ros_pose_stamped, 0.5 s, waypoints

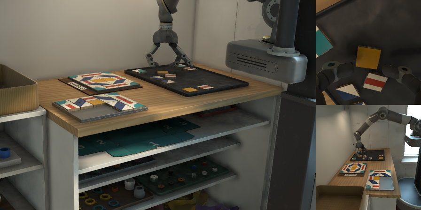R 734 -77 40, 0 1 -100, -45 -89 -1, 49, tips 0 -37 158, 30 125 157, 0 35 160, -30 125 157. Base. Camera -820 1243 498, 73 -61 -30, -63 -78 4
pose: {position: {x: 0.7338, y: -0.0772, z: 0.0400}, orientation: {x: -0.972, y: 0.233, z: 0.002, w: 0.004}}
gripper: {position: 0.0489}
thumb: {thumb_x: 0.0000, thumb_y: -0.0372, thumb_z: 0.1580}
index: {index_x: 0.0303, index_y: 0.1248, index_z: 0.1567}
middle: {middle_x: 0.0000, middle_y: 0.0350, middle_z: 0.1604}
ring: {ring_x: -0.0303, ring_y: 0.1247, ring_z: 0.1569}
base: {forward: 0.0000, left: 0.0000, turn_left: 0.000}

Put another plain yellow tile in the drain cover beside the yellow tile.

pose: {position: {x: 0.7377, y: -0.0822, z: 0.0343}, orientation: {x: -0.972, y: 0.233, z: -0.002, w: 0.003}}
gripper: {position: 0.0492}
thumb: {thumb_x: 0.0000, thumb_y: -0.0373, thumb_z: 0.1579}
index: {index_x: 0.0303, index_y: 0.1249, index_z: 0.1566}
middle: {middle_x: 0.0000, middle_y: 0.0351, middle_z: 0.1604}
ring: {ring_x: -0.0303, ring_y: 0.1251, ring_z: 0.1571}
